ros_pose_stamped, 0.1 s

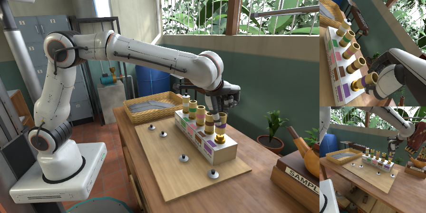R 741 56 215, 22 3 -97, 50 86 14, 34, tips 22 35 177, 34 91 178, 8 91 179, -14 61 79, -31 59 72. Base. Camera 518 -566 568, -3 91 -42, 100 0 -7
pose: {position: {x: 0.7413, y: 0.0560, z: 0.2152}, orientation: {x: 0.264, y: 0.958, z: 0.045, w: 0.104}}
gripper: {position: 0.0339}
thumb: {thumb_x: 0.0218, thumb_y: 0.0354, thumb_z: 0.1767}
index: {index_x: 0.0339, index_y: 0.0908, index_z: 0.1781}
middle: {middle_x: 0.0085, middle_y: 0.0905, middle_z: 0.1785}
ring: {ring_x: -0.0139, ring_y: 0.0609, ring_z: 0.0792}
little: {little_x: -0.0310, little_y: 0.0590, little_z: 0.0724}
base: {forward: 0.0000, left: 0.0000, turn_left: 0.000}

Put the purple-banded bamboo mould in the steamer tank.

pose: {position: {x: 0.7420, y: 0.0564, z: 0.2126}, orientation: {x: 0.264, y: 0.958, z: 0.043, w: 0.102}}
gripper: {position: 0.0195}
thumb: {thumb_x: 0.0225, thumb_y: 0.0517, thumb_z: 0.1732}
index: {index_x: 0.0329, index_y: 0.0841, index_z: 0.1764}
middle: {middle_x: 0.0082, middle_y: 0.0820, middle_z: 0.1756}
ring: {ring_x: -0.0144, ring_y: 0.0607, ring_z: 0.0791}
little: {little_x: -0.0304, little_y: 0.0589, little_z: 0.0725}
